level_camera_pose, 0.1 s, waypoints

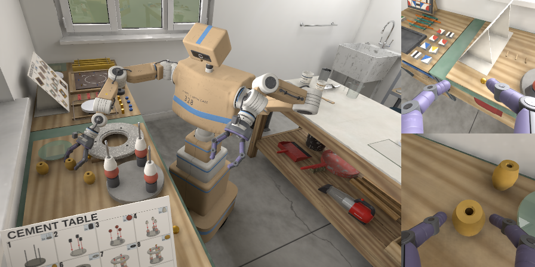R -532 813 818, -44 64 -63, -82 0 57, 61, tips 0 -39 146, 0 39 146. L 116 531 592, -45 64 -63, -81 0 58, 52, tips 0 34 146, 0 -34 147. Base. Camera 1634, 5 59 81, 100 -8 0
R367703455456564437418500557061t500500500i500500500 L529633398455564437419500558052t500500500i500500500 B500500500

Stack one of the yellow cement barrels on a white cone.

R367703455457564436417500556042t500510500i500490500 Lt500501500i500499500
